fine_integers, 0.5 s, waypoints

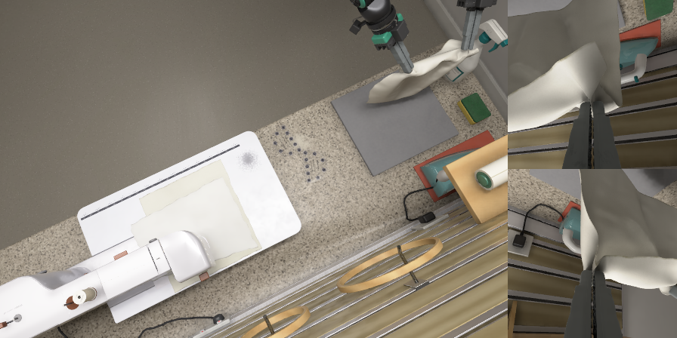R 331 -72 1071, 66 37 -65, -48 88 0, 2. L 343 116 1056, 69 -25 -68, 34 94 0, 2. Base. Camera 573 -632 1944, -19 9 -98, 44 90 0
33111,-7153,107097,-5689,22251,2657,181,34269,11578,105565,3990,22860,-1779,196,0,0,0

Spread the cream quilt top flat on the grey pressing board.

44163,-9001,106590,-5714,21874,2789,242,44710,9660,104309,4064,23116,-1701,429,-1,3,0
